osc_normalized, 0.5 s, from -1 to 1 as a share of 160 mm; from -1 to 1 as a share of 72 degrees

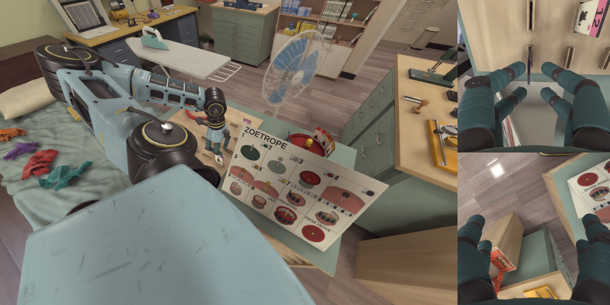R 417 -215 356, 0 0 -100, 0 100 0, 112, tips 19 -66 131, 19 66 131, -19 66 131, -19 -66 131. L 254 412 125, 0 0 -100, 89 46 0, 17, tips 18 17 131, 19 -17 131, -19 -17 131, -19 17 131. Base. Head 59 54. Camera 90 63 624, 31 50 -81, 85 -52 0

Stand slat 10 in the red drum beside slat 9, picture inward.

[0.002, 0.000, -0.001, 0.000, 0.000, 0.000, -1.00, 0.000, 0.000, 0.000, 0.000, 0.000, 0.000, 0.000, 0.000, 0.000, 0.000, 0.000, 0.000, -0.005, -0.006, -0.008, 0.004, -0.003, -0.004, 0.68, 0.000, 0.000, 0.000, 0.000, 0.000, 0.000, 0.000, 0.000, 0.000, 0.000, 0.000, 0.000, 0.000, 0.000, 0.000, 0.000, 0.000]
